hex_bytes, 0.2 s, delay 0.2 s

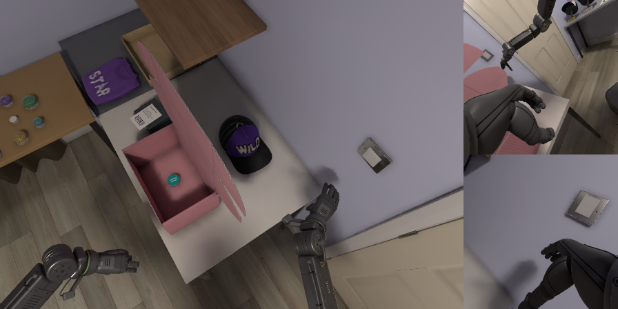R 282 945 272, 13 85 51, 59 -48 65, 81, tips 12 -10 103, 17 89 104, 3 89 105, -10 90 102, -24 88 86. L -315 954 55, 8 100 1, -99 8 -7, 35, tips 13 -16 104, 20 -63 105, 6 -63 105, -8 -34 56, -18 -33 50. Base. Camera 1169, 0 91 41, 100 0 0

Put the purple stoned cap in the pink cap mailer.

8038028068008008000008008008008008008008008008008008008008008008007FB80380380080080090580080080080080080080080080080080080080080080090251496A
